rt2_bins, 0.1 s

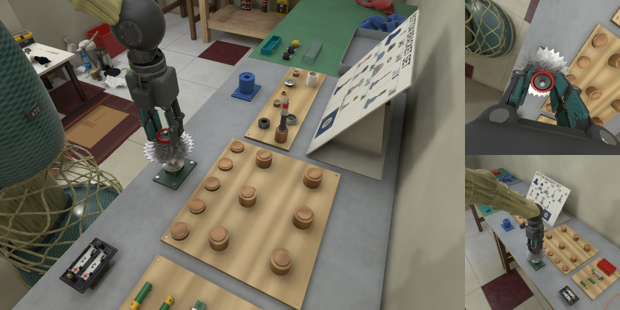R 621 -101 137, 0 0 -100, 99 -13 0, 41. Camera 838 -535 546, -10 68 -73, 99 14 -1

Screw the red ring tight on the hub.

0 128 128 128 129 129 135 124
